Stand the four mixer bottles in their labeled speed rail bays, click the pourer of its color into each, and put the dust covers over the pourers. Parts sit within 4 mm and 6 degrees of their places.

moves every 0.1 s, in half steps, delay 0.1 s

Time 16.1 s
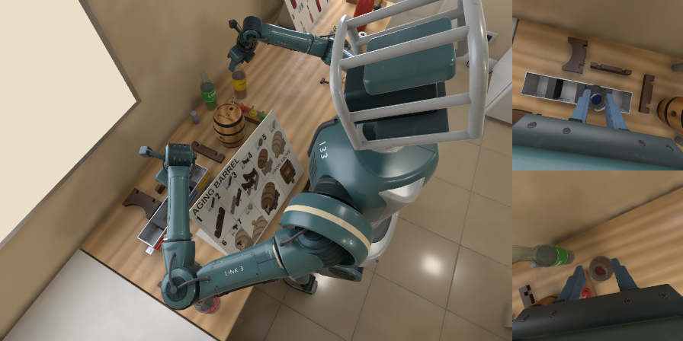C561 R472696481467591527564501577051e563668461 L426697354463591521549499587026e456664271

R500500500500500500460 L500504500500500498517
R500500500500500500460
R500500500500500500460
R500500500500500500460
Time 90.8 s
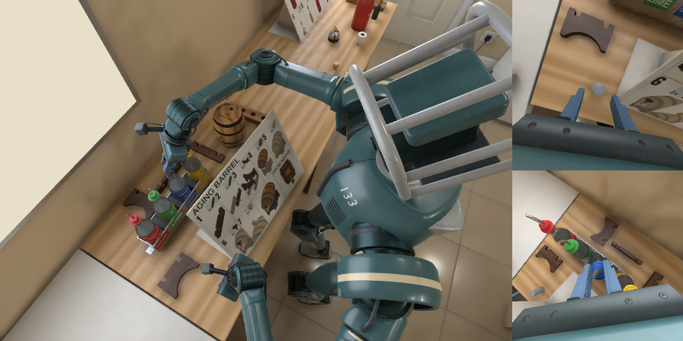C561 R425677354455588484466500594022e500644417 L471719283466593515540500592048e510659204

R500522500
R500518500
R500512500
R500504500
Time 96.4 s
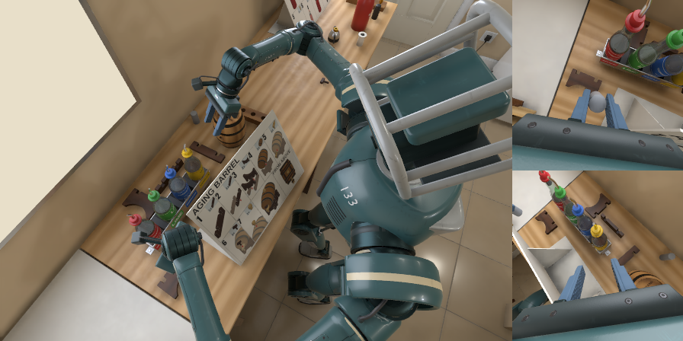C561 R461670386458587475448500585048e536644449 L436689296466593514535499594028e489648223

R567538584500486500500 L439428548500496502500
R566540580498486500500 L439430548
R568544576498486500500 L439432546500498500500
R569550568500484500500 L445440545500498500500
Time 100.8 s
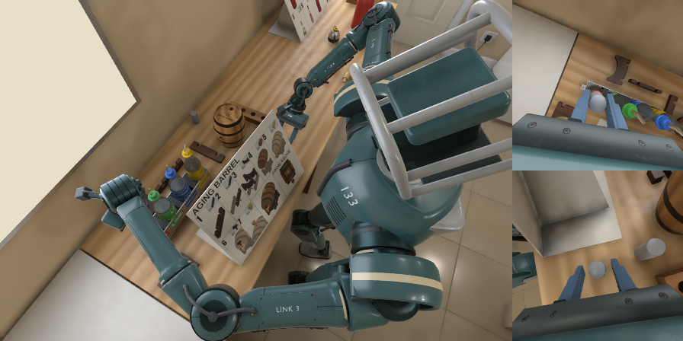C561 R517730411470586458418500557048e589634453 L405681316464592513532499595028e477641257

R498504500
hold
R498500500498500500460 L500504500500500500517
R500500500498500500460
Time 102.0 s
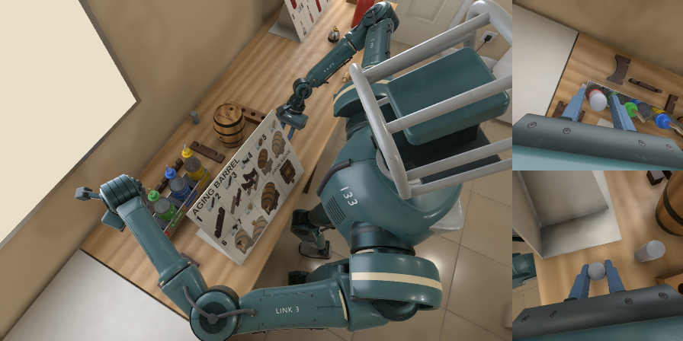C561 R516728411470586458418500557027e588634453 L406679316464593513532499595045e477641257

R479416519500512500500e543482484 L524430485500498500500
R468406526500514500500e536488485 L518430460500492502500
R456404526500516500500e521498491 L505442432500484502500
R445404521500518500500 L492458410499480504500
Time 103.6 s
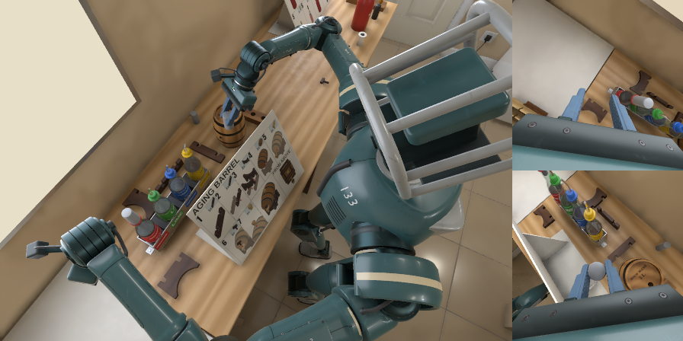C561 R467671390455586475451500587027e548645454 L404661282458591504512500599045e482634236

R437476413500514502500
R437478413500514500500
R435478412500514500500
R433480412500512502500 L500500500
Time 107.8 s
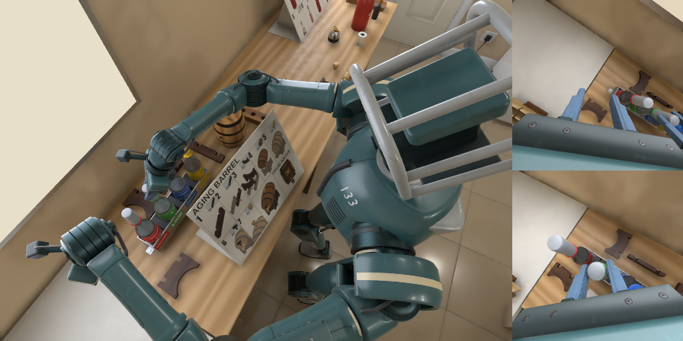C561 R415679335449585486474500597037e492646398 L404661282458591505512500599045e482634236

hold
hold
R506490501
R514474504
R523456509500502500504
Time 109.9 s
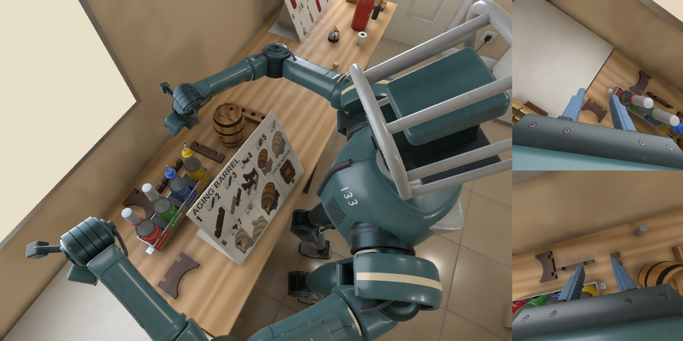C561 R427689400461589524555502584048e510649430 L404661282458591505512500599045e482634236

R501558595500530498500
R503556597500530498500
R505554598498528498500
R506554592498524498500
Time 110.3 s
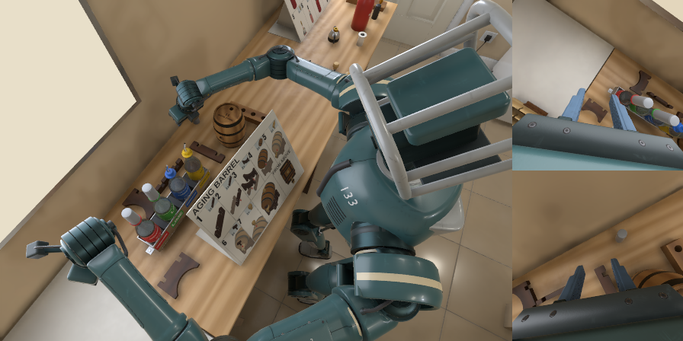C561 R427702420469590531572501569048e513654433 L404661282458591505512500599045e482634236

R507556584500520498500
R507552568500512498500
R506540547
R504526527
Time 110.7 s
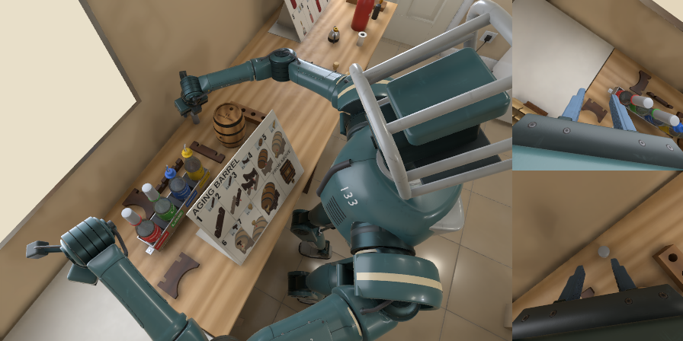C561 R429713438475591534582500558048e516657434 L404661282458591505512500599045e482634236

R503514510502500502500
R500508502
R498506498
hold
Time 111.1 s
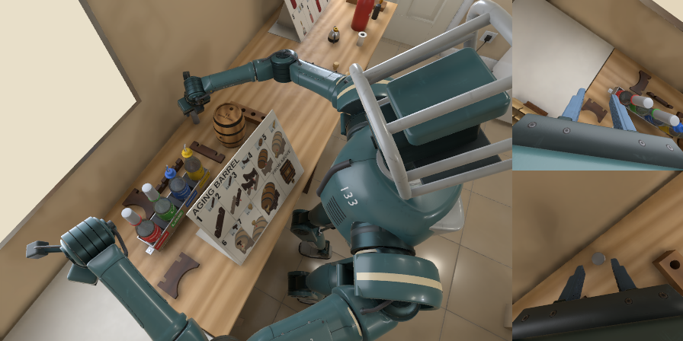C561 R429717441475590535582501558048e517659435 L404661282458591505512500599045e482634236

hold
R500500500
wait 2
R497512506
R495526509
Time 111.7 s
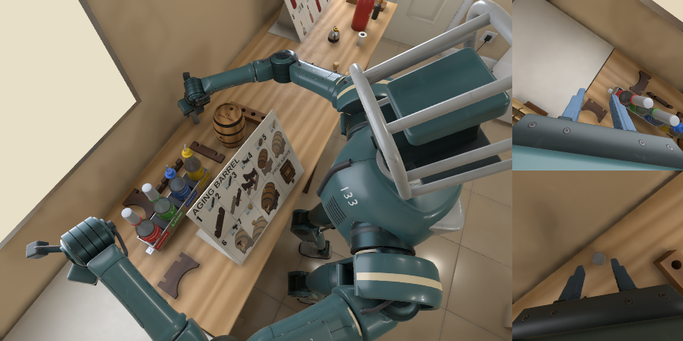C561 R429718441475590535582501558048e517659434 L404661282458591505512500599045e482634236

R492538513498500498500
R492542515
R492538515500502500500
R492528511
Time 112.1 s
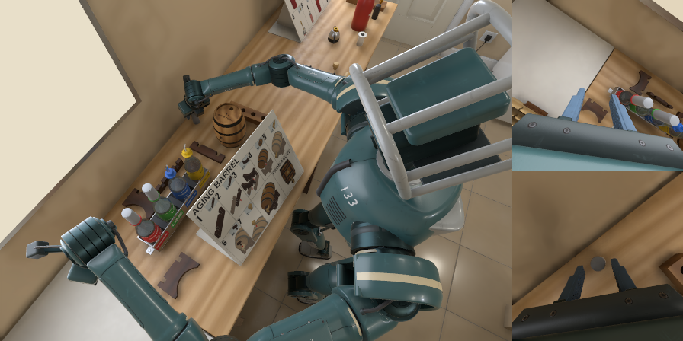C561 R428724444476591534582500558048e515662432 L404661282458591505512500599045e482634236

R495520509
R495518505
R497512504
hold
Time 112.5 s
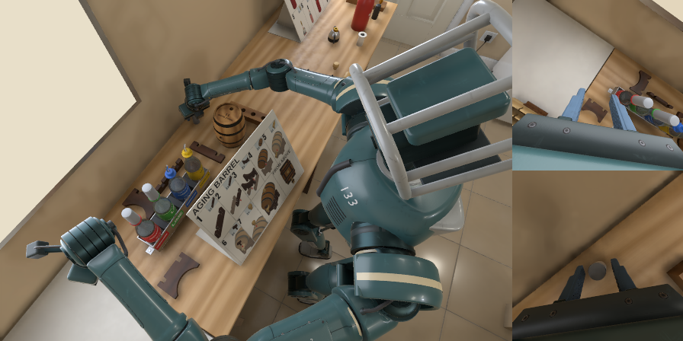C561 R426729446475591535582500557048e513664429 L404661282458591505512500599045e482634236

hold
R500498500500500500460
R500500500500500500460
R500500500500500500460
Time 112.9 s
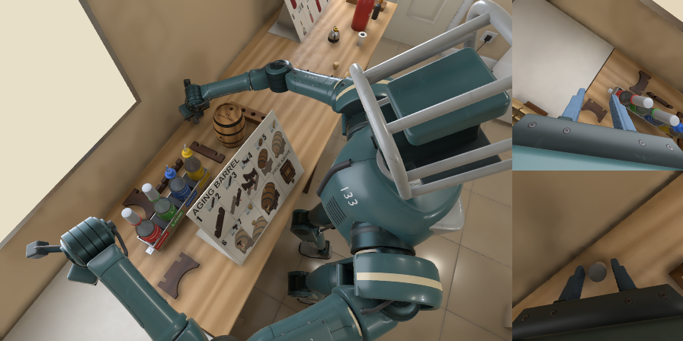C561 R426730446475591535582501557045e513664429 L404661282458591505512500599045e482634236

R500500500500500500464
hold
hold
R500496500
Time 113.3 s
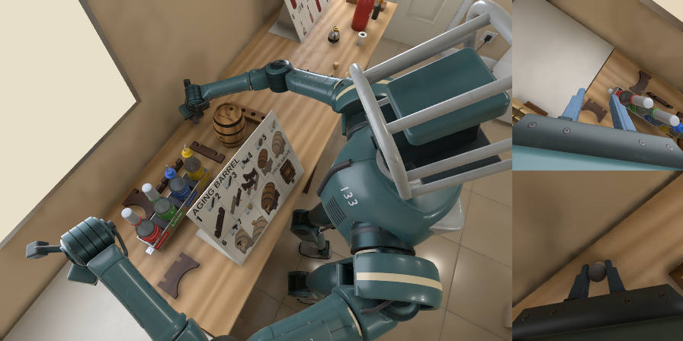C561 R426730446475591534582501557028e513664429 L404661282458591505512500599045e482634236

R500484498500498500500
R501468492500494500500
R504450474500484500500
R505440452500474500500
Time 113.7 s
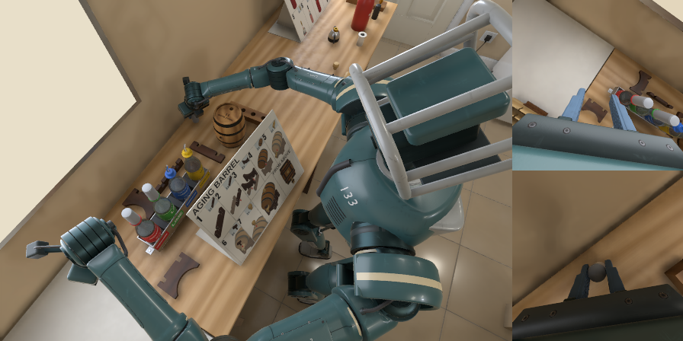C561 R426726445474591534580501560028e514663431 L404661282458591505512500599045e482634236

R505430436500470500500
R504426426500472500500e508466517
R503424422498472498500
R501424421498472498500
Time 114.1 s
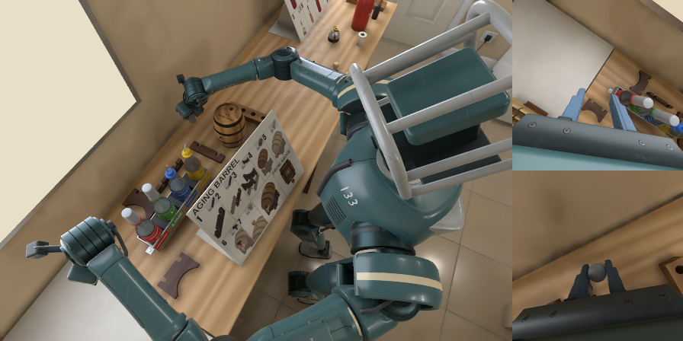C561 R427711431467590528566501575028e517657436 L404661282458591505512500599045e482634236

R495424421500472500500
R491422420500472500500
R489422420500472500500
R489424420500472500500
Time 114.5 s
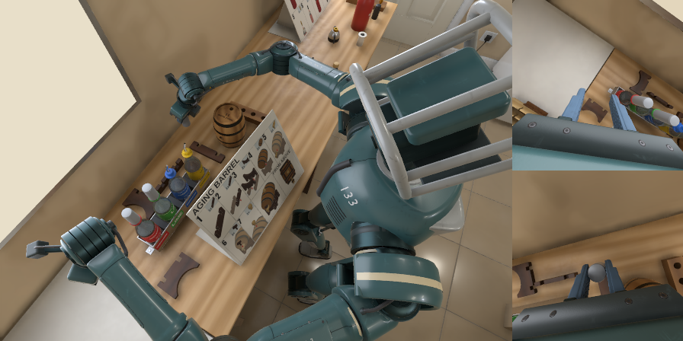C561 R426695415463590521550501587028e515651435 L404661282458591505512500599045e482634236

R487426419500470500500
R485426421500468500500
R487426417500468500500
R491430416500466500500
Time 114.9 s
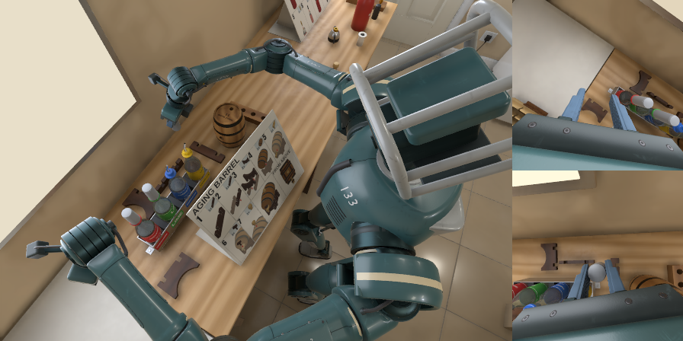C561 R423679398459590513529500596028e510645430 L404661282458591504512500599045e482634236

R500432411500464500500
R507440408498464500500
R517448405498466500500
R525456403500466500500
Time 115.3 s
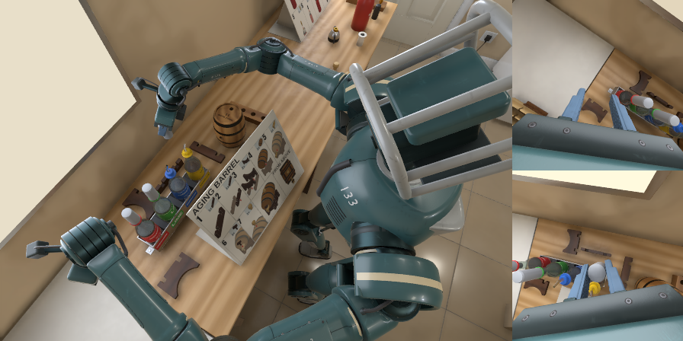C561 R424665379457590502504500600028e504639423 L404661282458591504512500599045e482634236

R535470404500468500500
R538484412500474500500
R532496432500484500500
R522504455
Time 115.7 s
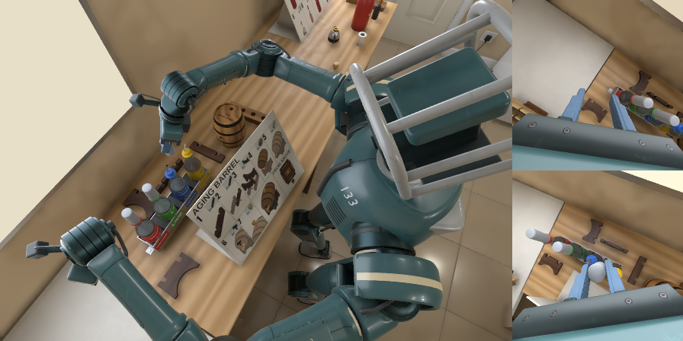C561 R431660360458590493484500599028e500636418 L404661282458591505512500599045e482634236

R511508477
R505508493
R502508500
R500506502
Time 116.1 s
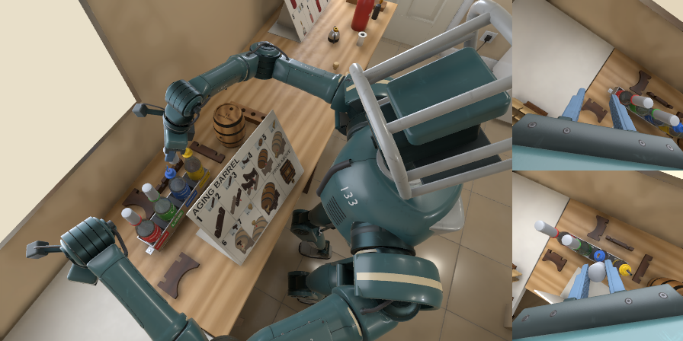C561 R433661355458590493483500598028e499637416 L404661282458591505512500599045e482634236

R500504500
hold
hold
hold
R482502498
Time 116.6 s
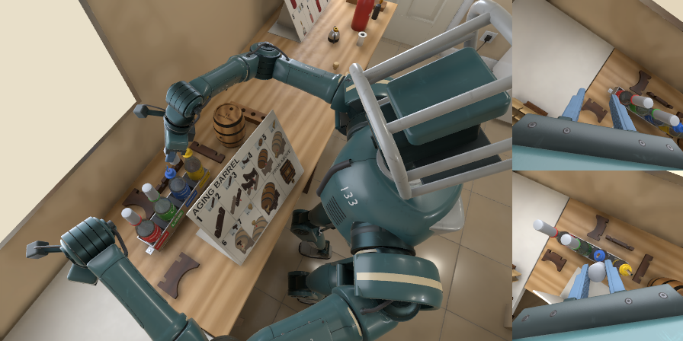C561 R433662355458590493483500598028e499637416 L404661282458591505512500599045e482634236

R464506495
R461510493
R466514495
R480518497
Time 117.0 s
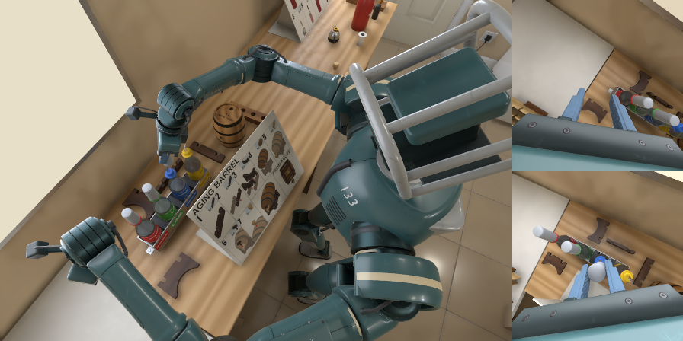C561 R427663354458591493483500598028e498637412 L404661282458591505512500599045e482634236

R492522499
R500530500
R502540500
R500542500
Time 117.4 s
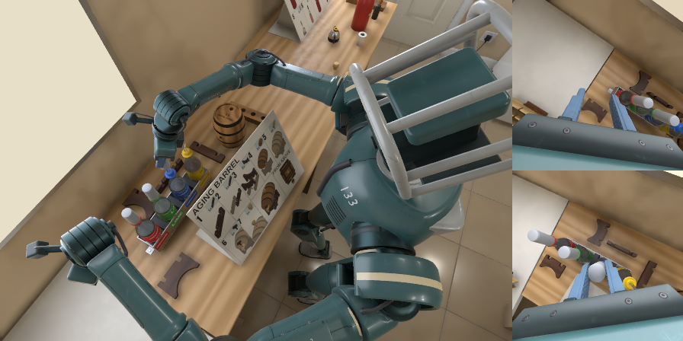C561 R425668354458590493483500598028e497639411 L404661282458591505512500599045e482634236

R500538500
R500530500
R500524500
R500520500
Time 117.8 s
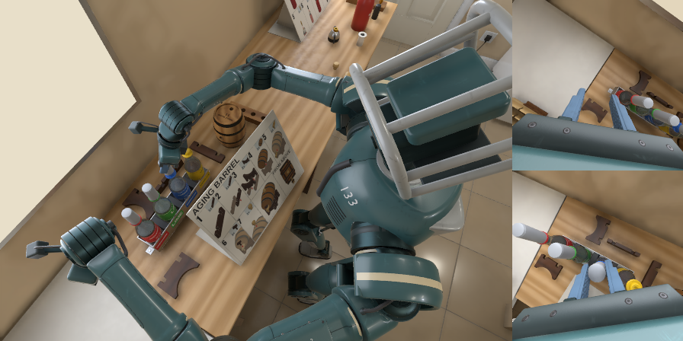C561 R425676354458590493483500598028e497643412 L404661282458591505512500599045e482634236

R502518500
R500512500
R500504500
hold
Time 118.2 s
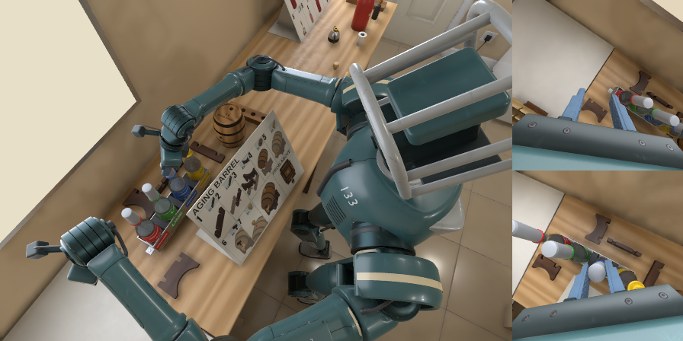C561 R425679354458590493483500598028e498645413 L405661282458591505512500599045e482634236

hold
R500504500500500500517
hold
hold
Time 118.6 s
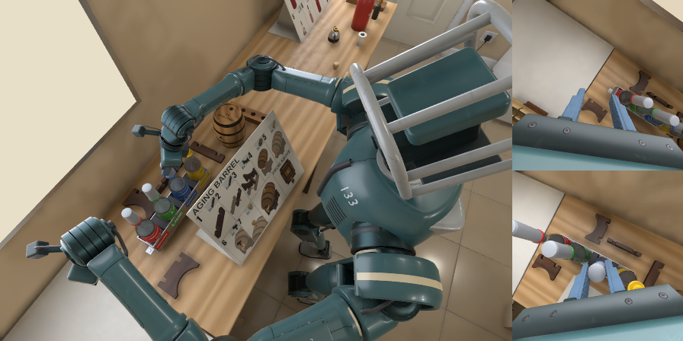C561 R425679354458590493483500598029e498645413 L405661282458591505512500599045e482634236

hold
hold
hold
R504490501
R512472502
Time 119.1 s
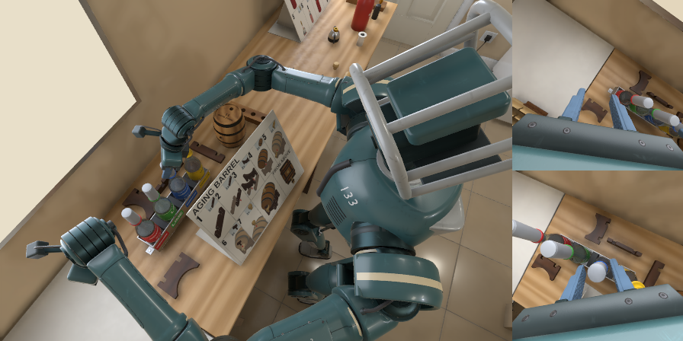C561 R425679354458590493483500598045e498645413 L404661282458591505512500599045e482634236

R523452507500498500503
R536436515500496500500
R550444533500492500500
R565468557500486500500
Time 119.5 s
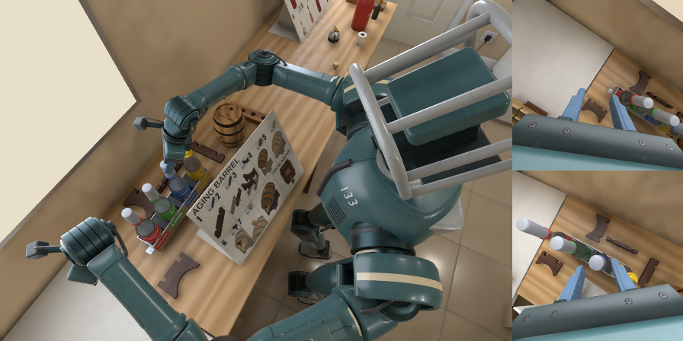C561 R430671356458590492481500598048e499642416 L404661282458591505512500599045e482634236

R574492577500484498500
R577504585500484498500
R573512585500486498500
R571516586500488498500e588506577
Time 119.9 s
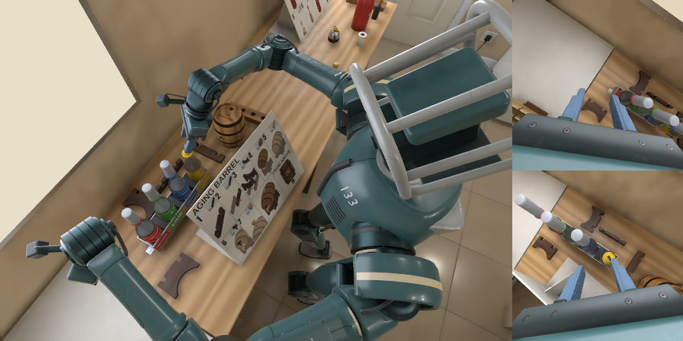C561 R444667370459590488471500596048e511642432 L404661282458591505512500599045e482634236

R571520586500488498500
R571522586500488500500
R571526586500488498500
R567528586500488498500
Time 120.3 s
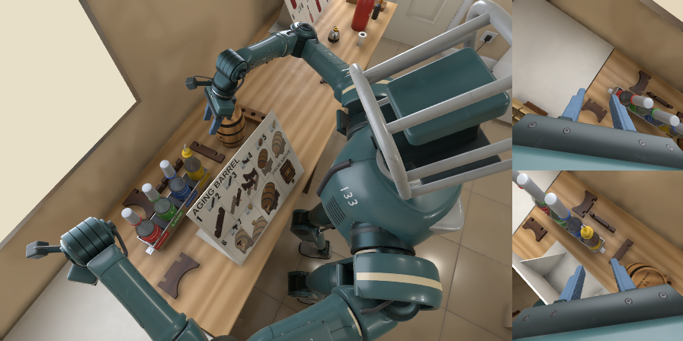C561 R459670387460590484463500593048e531644447 L404661282458591505512500599045e482634236

R567532584500486498500
R568536580500486500500
R568544576500486500500
R567550572500486498500
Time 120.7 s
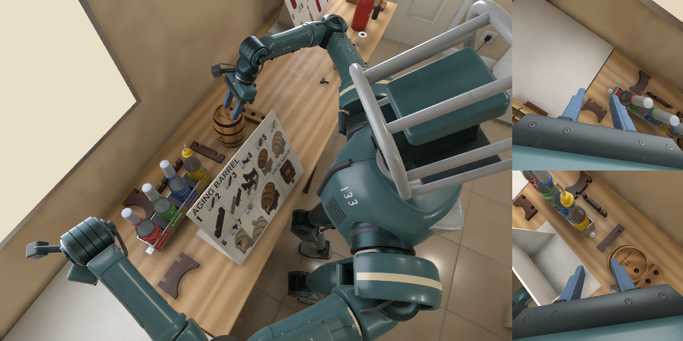C561 R473677405461590481454499589048e556643455 L404661282458591505512500599045e482634236

R566558565500484498500
R567568558500484500500
R564576545500484500500
R558584532500484500500
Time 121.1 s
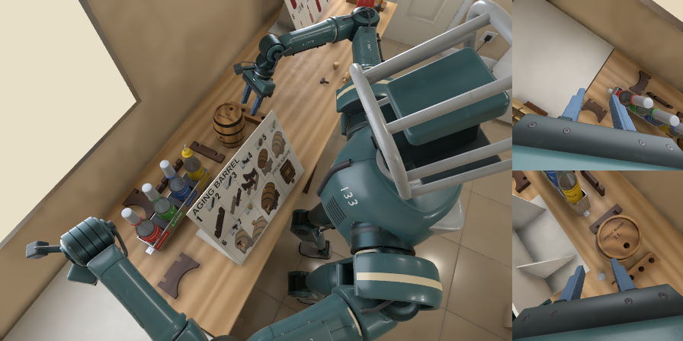C561 R487689419464590477445499583048e578638455 L404661282458591505512500599045e482634236

R548590521500484500500
R537594513500488500500
R525582507
R514560504500498500500
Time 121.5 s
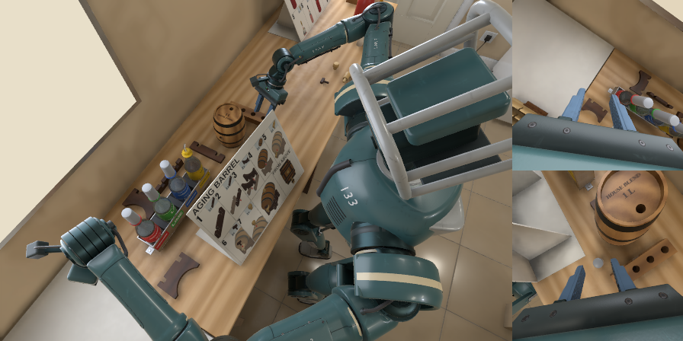C561 R497708424466590473436499577048e586635454 L404661282458591505512500599045e482634236

R506538501
R502520500
R500510500500500498500
R500506500
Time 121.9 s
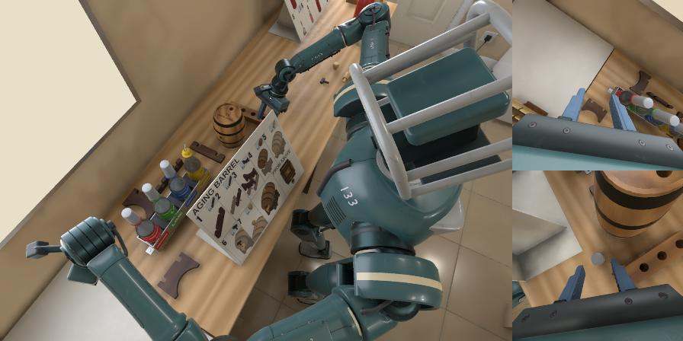C561 R499717425467590473435499576048e584635454 L404661282458591505512500599045e482634236

hold
hold
hold
R494512497
R489526492
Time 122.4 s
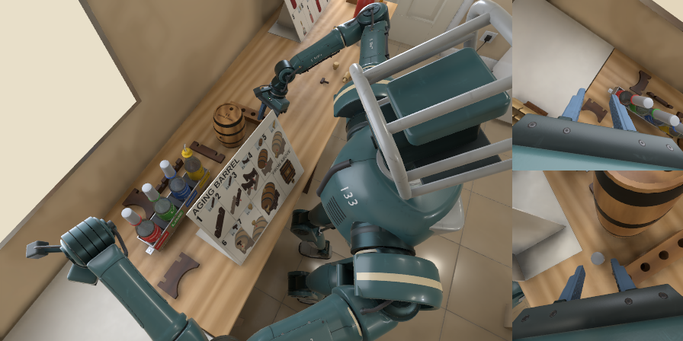C561 R499718425467591473435500576048e584636454 L404661282458591505512500599045e482634236

R486538488
R486542486
R489538488500500502500
R491528491
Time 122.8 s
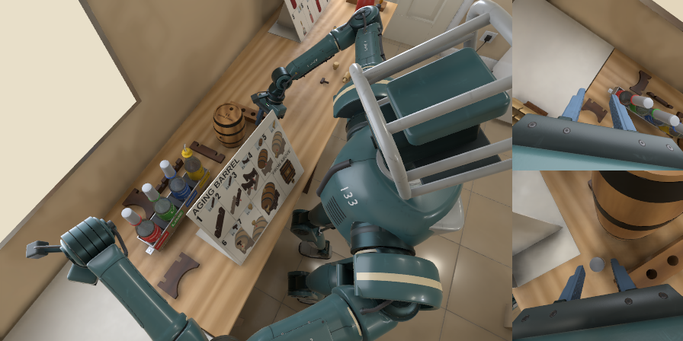C561 R497725423467591473435500576048e578639455 L404661282458591505512500599045e482634236

R493520493
R493518495
R496512497
hold
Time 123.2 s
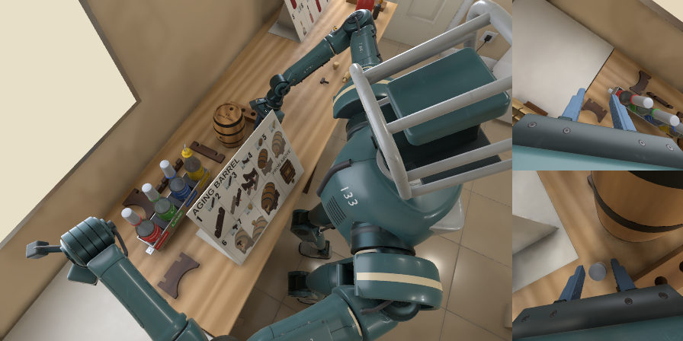C561 R495730421467590473435499576048e575642456 L404661282458591505512500599045e482634236

hold
R500500500500500500460
R500500500500500500460
R500500500500500500460
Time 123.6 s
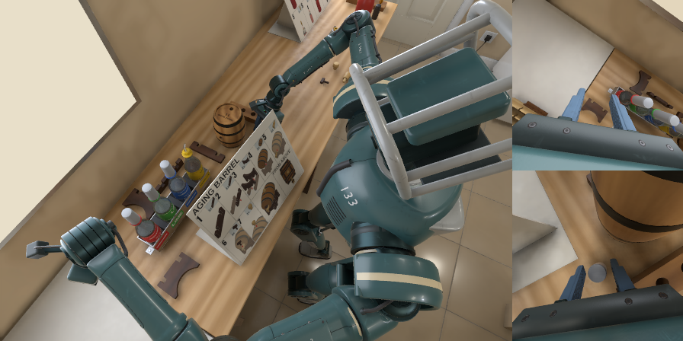C561 R495731421467590473435499576042e574642456 L404661282458591505512500599045e482634236

R500500500500500500463
hold
hold
R500496500
R500480500
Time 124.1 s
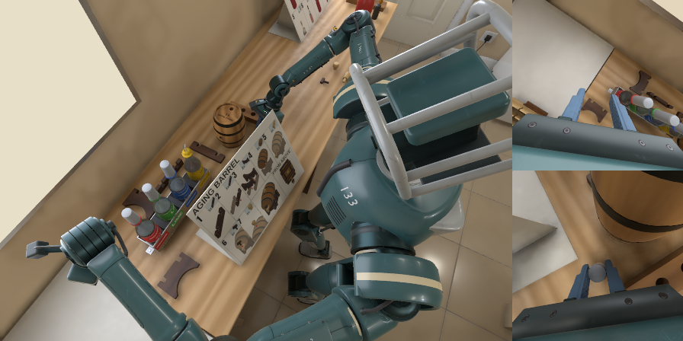C561 R495731421467590473435499576028e574642456 L404661282458591505512500599045e482634236

R500458500500502500500
R499428504500508500500
R497406506500512500500e541478496
R497392510500516498500e540480491
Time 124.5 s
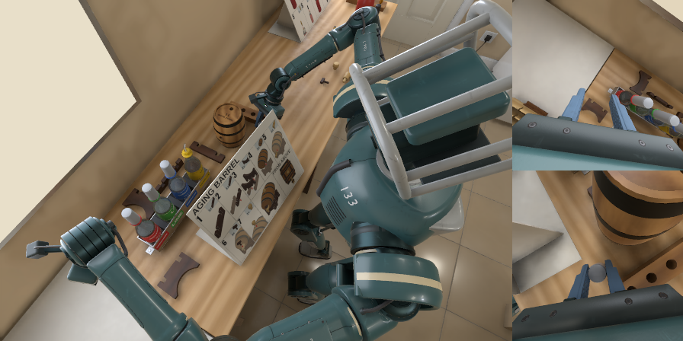C561 R495717422465590475439499580028e580638455 L404661282458591505512500599045e482634236

R493390509500518498500e531486492
R486390502500520500500e521496497
R475392491500522500500
R461400473500524500500
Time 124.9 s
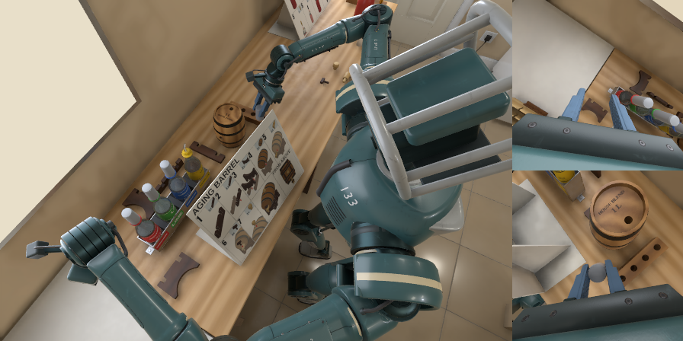C561 R493696422462590479450499586028e585636454 L404661282458591505512500599045e482634236

R449416457500526498500
R437430441500526500500
R433442430500524500500
R430456424500524500500
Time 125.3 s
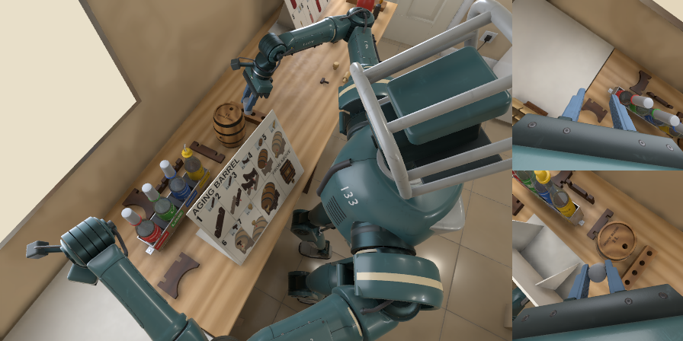C561 R482679412460591486466500594028e572640456 L404661282458591504512500599045e482634236

R426460421500524502500
R424466419500522502500
R426468421500520500500
R424466421500520500500
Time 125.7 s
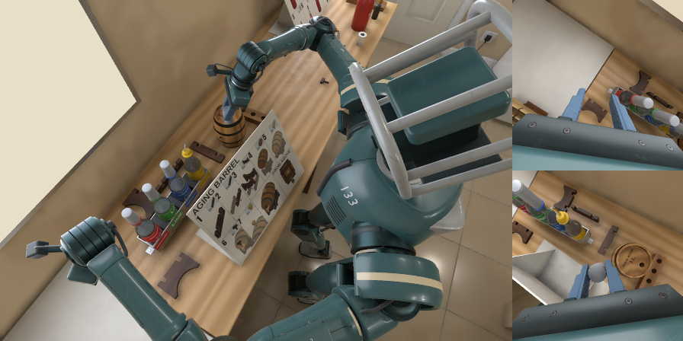C561 R466671396458590492482500598028e544644452 L404661282458591504512500599045e482634236

R424464423500522500500
R425466425500520502500
R429468430500516502500
R443476444500510502500
